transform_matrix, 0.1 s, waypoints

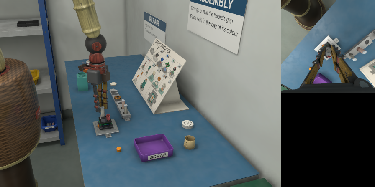R 447 62 107, 0 0 -100, 51 86 0, 26. Base. Camera 505 -951 670, 10 89 -45, 99 -11 1
matrix: -0.858 0.513 0.004 0.447 0.513 0.858 0.002 0.062 -0.002 0.004 -1.000 0.107; gripper: 0.026
base: 0.000 0.000 0.000

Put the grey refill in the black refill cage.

matrix: -0.863 0.505 0.007 0.452 0.505 0.863 -0.001 0.065 -0.007 0.003 -1.000 0.135; gripper: 0.029
